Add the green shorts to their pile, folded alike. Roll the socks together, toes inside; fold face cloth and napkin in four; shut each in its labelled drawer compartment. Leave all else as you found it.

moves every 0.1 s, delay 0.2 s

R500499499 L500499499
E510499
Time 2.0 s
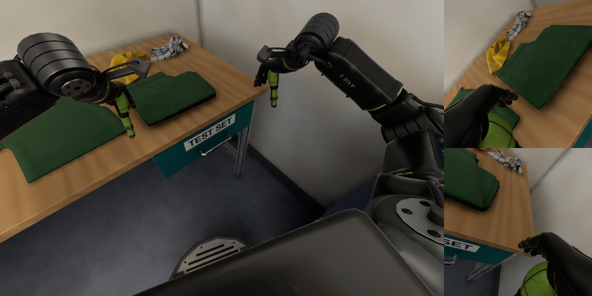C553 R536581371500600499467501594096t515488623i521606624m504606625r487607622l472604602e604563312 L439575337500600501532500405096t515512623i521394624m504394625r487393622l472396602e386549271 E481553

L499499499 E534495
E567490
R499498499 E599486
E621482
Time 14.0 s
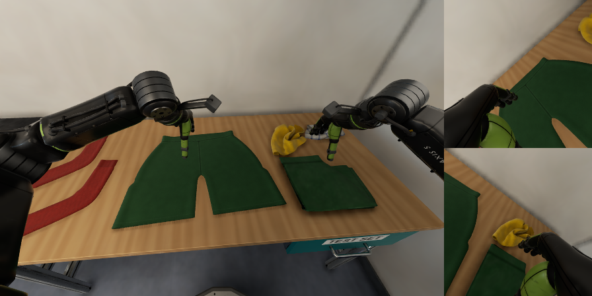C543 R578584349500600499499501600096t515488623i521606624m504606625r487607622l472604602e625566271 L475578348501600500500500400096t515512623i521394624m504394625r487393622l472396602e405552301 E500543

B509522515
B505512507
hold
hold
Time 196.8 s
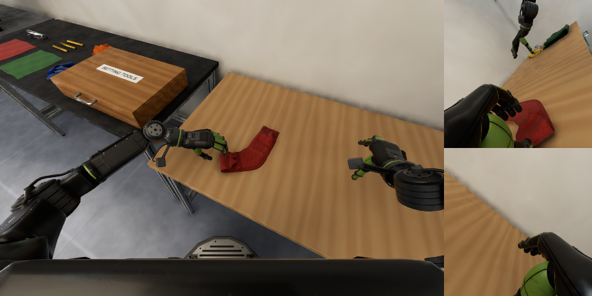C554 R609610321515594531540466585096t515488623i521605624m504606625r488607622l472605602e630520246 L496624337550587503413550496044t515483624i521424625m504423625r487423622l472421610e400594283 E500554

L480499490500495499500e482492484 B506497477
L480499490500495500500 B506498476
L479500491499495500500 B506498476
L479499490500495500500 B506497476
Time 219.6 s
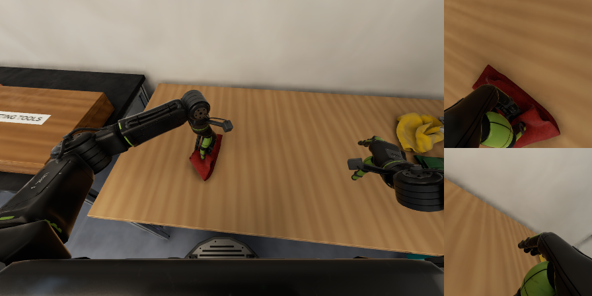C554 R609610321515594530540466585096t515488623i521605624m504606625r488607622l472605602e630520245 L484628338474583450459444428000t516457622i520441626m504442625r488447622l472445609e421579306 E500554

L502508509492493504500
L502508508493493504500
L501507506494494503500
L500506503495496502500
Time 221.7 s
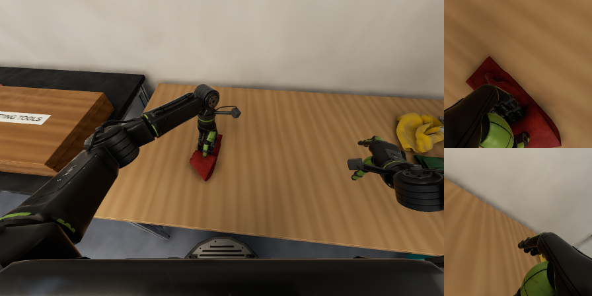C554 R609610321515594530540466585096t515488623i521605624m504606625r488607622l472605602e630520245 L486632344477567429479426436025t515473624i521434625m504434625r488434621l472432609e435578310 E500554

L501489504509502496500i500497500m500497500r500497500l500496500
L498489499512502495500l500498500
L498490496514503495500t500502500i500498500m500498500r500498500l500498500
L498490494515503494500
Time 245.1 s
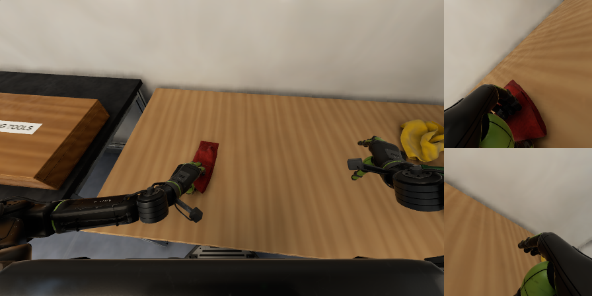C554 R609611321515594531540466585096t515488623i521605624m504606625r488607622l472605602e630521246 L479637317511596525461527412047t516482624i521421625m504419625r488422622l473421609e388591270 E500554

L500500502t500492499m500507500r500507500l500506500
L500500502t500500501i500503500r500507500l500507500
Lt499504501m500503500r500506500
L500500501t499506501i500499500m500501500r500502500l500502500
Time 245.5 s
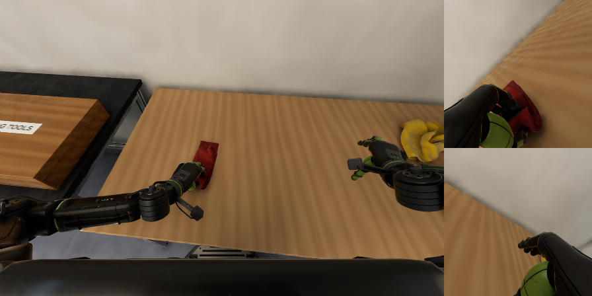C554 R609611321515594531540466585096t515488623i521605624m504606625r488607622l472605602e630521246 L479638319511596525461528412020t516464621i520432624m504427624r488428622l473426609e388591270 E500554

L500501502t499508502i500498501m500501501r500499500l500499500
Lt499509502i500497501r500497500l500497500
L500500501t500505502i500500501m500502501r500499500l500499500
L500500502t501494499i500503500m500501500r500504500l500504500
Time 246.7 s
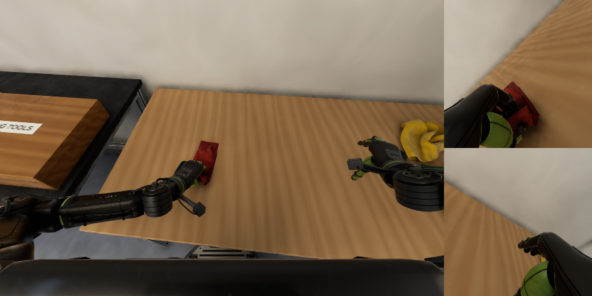C554 R609611321515594531540466585096t515488623i521605624m504606625r488607622l472605602e630521246 L480638321511596526461528412006t516458621i521438624m504436624r487437622l472435609e389592272 E500554

L500502502t502481491i500514495m500506498r500503500
L500502503m501506498r500503500l500502500
L500502503t502480491
L500503502
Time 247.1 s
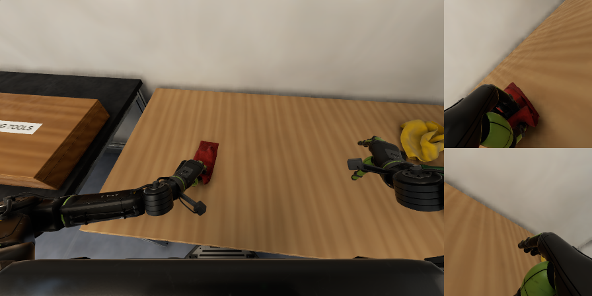C554 R609611321515594531540466585096t515488623i521605624m504606625r488607622l472605602e630521246 L481638322511596526461528412005t516458621i521438624m504437624r487439622l472438609e390592272 E500554

L499503502i499515495
Lm500506498l500501500
Lr500502499
Lm500507498
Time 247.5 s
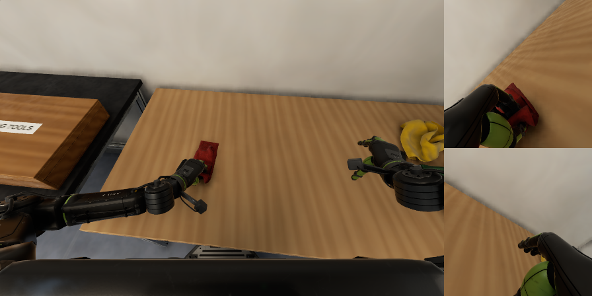C554 R609611321515594531540466585096t515488623i521605624m504606625r488607622l472605602e630521246 L481638323511596526461528412005t517457621i521438625m504438624r487440622l472439609e390592273 E500554

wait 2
Li500516495
hold
Lt502479490r500502500l500501500
Lm500507498
L499503500i499516494
hold
Lt502478490r501502500
hold
L498502500498500500500l500501500
L498499501496499501500t502478489i499517494m501507497r500503499
L499495502494499502500
L500490503491499504500
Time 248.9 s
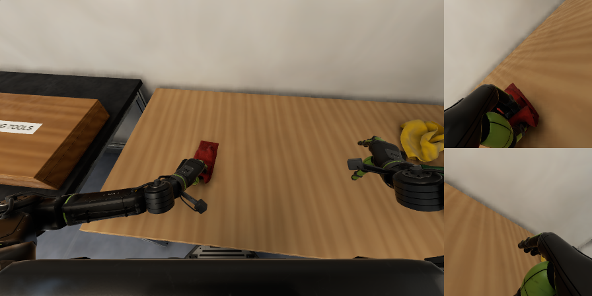C554 R609610321515594531540466585096t515488623i521605624m504606625r488607622l472605602e630521246 L481638323511596526461528412004t517458622i521438625m504439624r488441622l472441609e390592273 E500554

L500486504488498505500m500508497
L500485505487498505500t502477489
L500485506487498506500
L501486506488498506500
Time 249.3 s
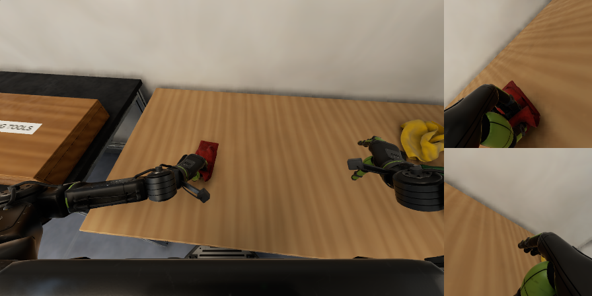C554 R609611321515594530540466585096t515488623i521605624m504606625r488607622l472605602e630521245 L481634323506599512462514408004t517458622i522439625m504439624r487442622l472442609e393589279 E500554

L501487508488498505500l500501500e512487523
L501489510487499504500
L501490513488498504500i498517494
L502491514489498504500t502476488
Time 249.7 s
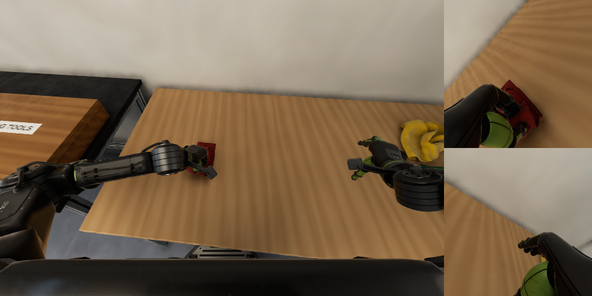C554 R609611321515594530540466585096t515488623i521605624m504606625r488607622l472605602e630521245 L481629326498600493465493407004t517459622i522439625m504440624r487442622l472442609e398584289 E500554

L502493514489498505500r500503499
L501495515488498505500
L501497516488498504500
L502499516489498503500m500507498
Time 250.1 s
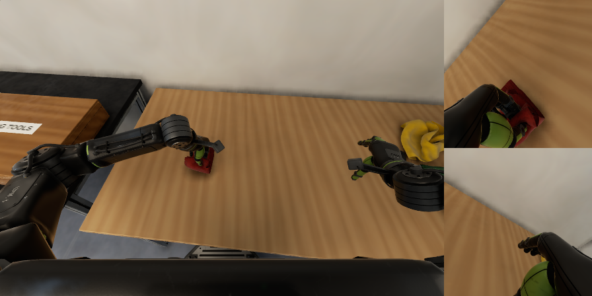C554 R609611321515594530540466585096t515488623i521605624m504606625r488607622l472605602e630521245 L482625331491596475468473409004t516459622i520440625m504440624r487442622l472443609e405580298 E500554

L502500516490498503500
L501501516491498503500t502475488
L501502516491497503500i500517494m501507497l500501500
L502504515490497504500
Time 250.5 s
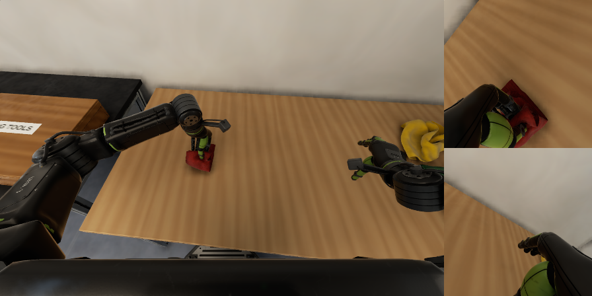C554 R609611321515594530540466585096t515488623i521605624m504606625r488607622l472605602e630521245 L483624338487590458473456415004t516459623i520440625m504441625r487443622l472443609e413578304 E500554

L502504515489498504500m501508497r500503500
L502505514490498503500t503474487i499517493
L501507512492498502500
L501510510493498502500
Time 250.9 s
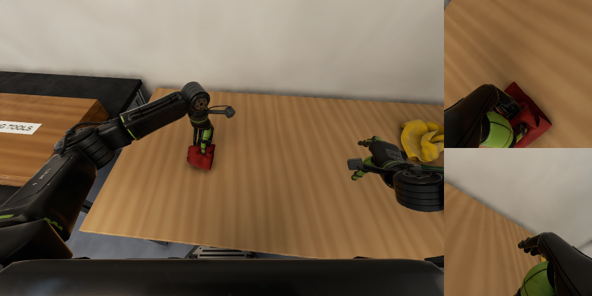C554 R609611321515594530540466585096t515488623i521605624m504606625r488607622l472605602e630521245 L484626344485581443479441422004t516459623i521440625m504441624r487443622l472444609e423576308 E500554

L500511509494498502500
L500511507496498501500
L500510504497499501500
L500507502497499501500
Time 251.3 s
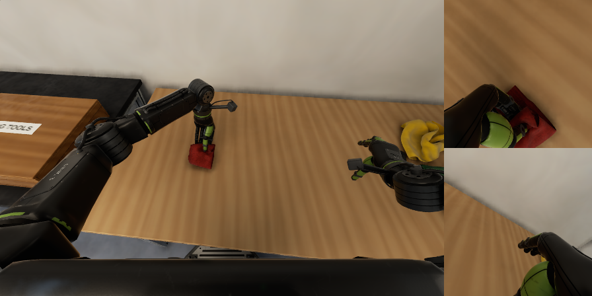C554 R609611321515594530540466585096t515488623i521605624m504606625r488607622l472605602e630521245 L485629349484573434482432429004t516460623i520441625m504441625r487445622l472444609e433576311 E500554

L500504501
L499502500500500500500
hold
hold
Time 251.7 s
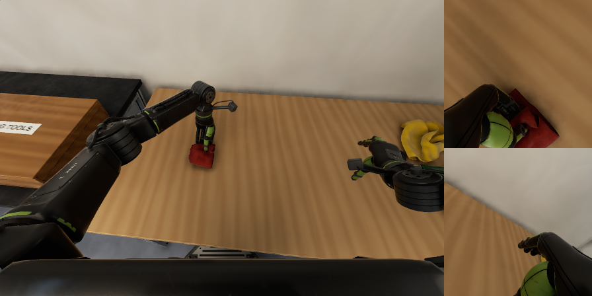C554 R609611321515594530540466585096t515488623i521605624m504606625r488607622l472605602e630520245 L485633351485569430485428432004t516460623i520441625m504441625r487445622l472444609e437576311 E500554

hold
hold
hold
L499498498
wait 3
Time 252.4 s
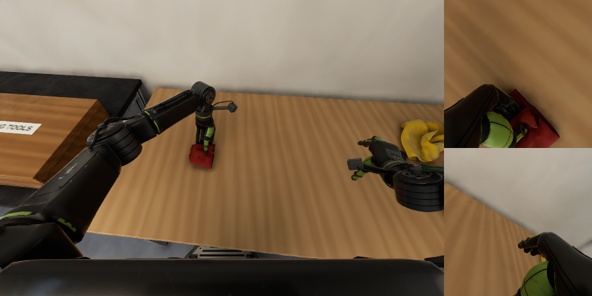C554 R609611321515594530540466585096t515488623i521605624m504606625r488607622l472605602e630521245 L485634351484569430485428432004t516460623i520441625m504441625r487445622l472444609e437576311 E500554

L500500502
L500501504
L500502504
L500502504
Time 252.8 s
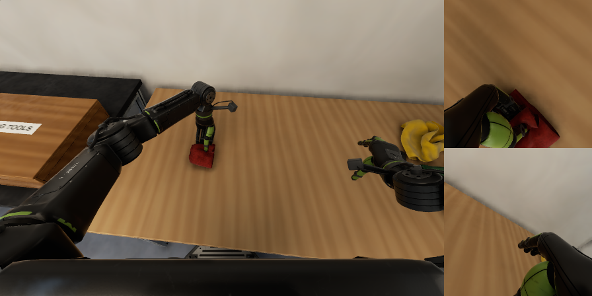C554 R609611321515594530540466585096t515488623i521605624m504606625r488607622l472605602e630521245 L485634351484569430485428432004t516460623i520441625m504441625r487445622l472444609e438576312 E500554

hold
hold
hold
hold
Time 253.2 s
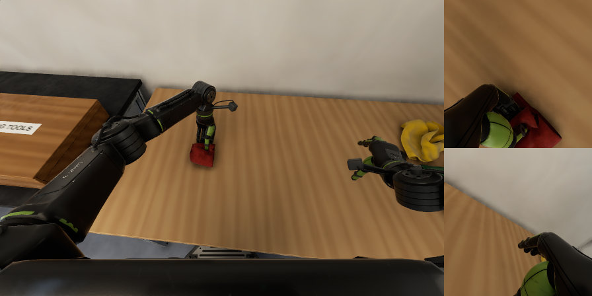C554 R609611321515594530540466585096t515488623i521605624m504606625r488607622l472605602e630521245 L486635353484569430485428432004t516460623i520441625m504441625r487445622l472444609e440576312 E500554

hold
Lt502475488i500515494m500506497
Lt502477490i500514495
L499498499t501479491i499513495m500505498r501501499
L499497498t500489496i499508497m500503499r501499499l500498500
L499497498t499504500i500499499m500497500r501494499l500493500
L499497498t499509501i501497500m500496501r500493500
L499497499t499513501i500493500m500493500r500490500l500493500
L499496499t499511500i500493500r500494500l500493500
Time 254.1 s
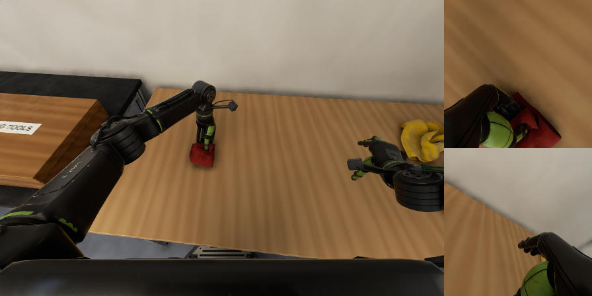C554 R609611321515594530540466585096t515488623i521605624m504606625r488607622l472605602e630521245 L486634352484569430485428432007t516462624i521440625m504440625r488442622l472441609e440575312 E500554

L500495503t499509500i500493500m500494500r500494500l500492500
L502492510t500504500i500497500
L503489513502500499500t500503500i500497500m500496500r500496500l501495500
L502488509506500499500t500501500r500497500
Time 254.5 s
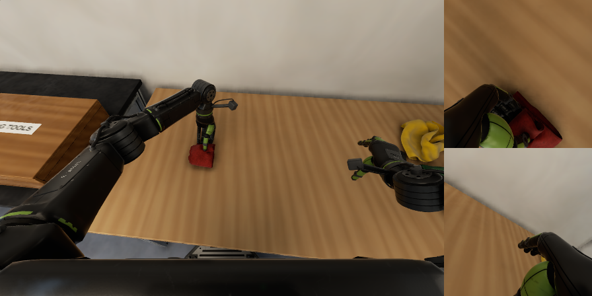C554 R609611321515594530540466585096t515488623i521605624m504606625r488607622l472605602e630521245 L486633353484569430485428432027t515475624i521432625m504433625r488433622l472432609e440575312 E500554

L500488503510501498500t500501500i500498500m500497500r500497500l500497500
L498488499513501497500t500501500e471498498
L497488496515501496500t500502500i500498500m500498500r500498500l500498500e467500496
L498488494515501495500
